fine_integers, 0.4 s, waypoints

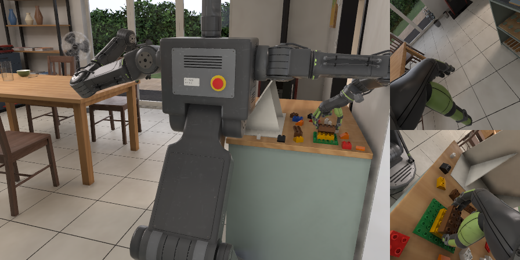R 375 -400 873, 20 0 -98, 2 100 0, 58, tips 15 9 124, 24 82 125, 6 82 125, -11 42 56, -22 42 51. L 388 444 1028, 0 0 -100, -100 0 0, 96, tips 15 12 123, 21 -106 124, 4 -106 125, -13 -107 122, -28 -104 102. Base. Camera -982 -286 1265, 90 31 -31, 32 -95 0
37520,-39969,87319,327,29351,-32,5794,1545,950,12442,2390,8238,12526,601,8249,12534,-1057,4229,5587,-2221,4210,5100,38766,44398,102766,22201,-22204,-1,9600,1503,1197,12309,2112,-10563,12424,401,-10617,12530,-1256,-10692,12153,-2816,-10435,10223,0,0,0

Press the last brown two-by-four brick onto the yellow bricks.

37602,-39984,86212,319,29284,-93,4322,1709,3516,12050,2281,6931,12343,624,6945,12221,-1030,4216,5583,-2181,4214,5115,38770,44387,102768,22204,-22208,1,9600,1501,1196,12310,2112,-10563,12425,401,-10616,12531,-1257,-10692,12153,-2816,-10435,10223,-6,-6,1
